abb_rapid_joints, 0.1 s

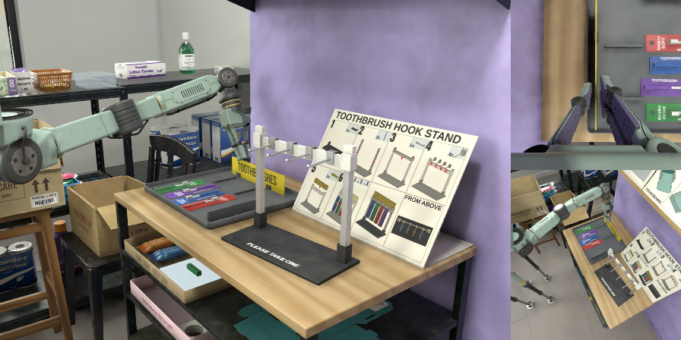R joints -36 93 68 34 81 101 79, 901 138 928, 7 -41 -91, -99 -16 0, 14. Torso joints 618. Base. Camera 221 -1261 1350, 44 85 -29, 89 -46 0
MoveAbsJ [-35.9,93.3,68.2,33.7,81.5,100.9,78.6], vmax, fine, tool0;
g_MoveTo 14.4;
Set_torso [618.0];
Set_base [0.0,0.0,0.0];

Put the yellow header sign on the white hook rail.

MoveAbsJ [-36.6,91.3,68.5,36.7,81.7,99.2,77.2], vmax, fine, tool0;
